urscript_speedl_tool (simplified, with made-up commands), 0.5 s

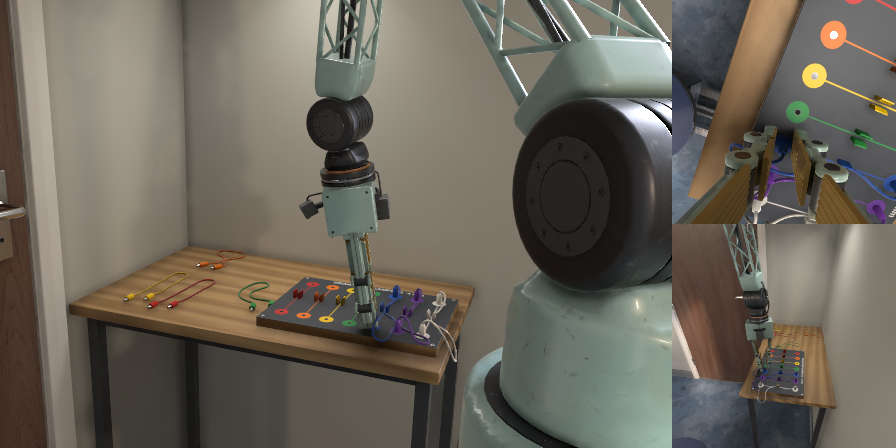R 69 436 1060, 17 98 5, 7 -6 100, 20. Base. Camera 1284, 1 25 97, 100 -3 0

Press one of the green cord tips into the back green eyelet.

speedl(in_tool([0.039, 0.023, -0.061, 0.01, 0.01, -0.19]), a=5)
rq_move(226)
set_base([0.000, 0.000, 0.000])
